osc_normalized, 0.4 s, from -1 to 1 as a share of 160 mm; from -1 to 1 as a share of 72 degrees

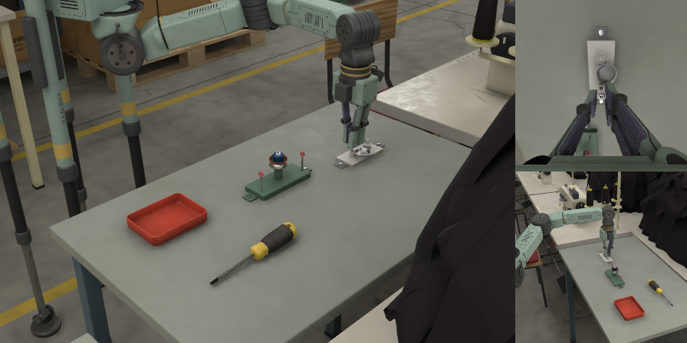R 836 -7 60, 0 0 -100, 93 -37 0, 13. Base. Camera 1233 -1251 725, -39 77 -50, 90 44 -2

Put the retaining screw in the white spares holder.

[0.008, 0.022, -0.056, 0.000, 0.000, 0.000, 0.87, 0.000, 0.000, 0.000]
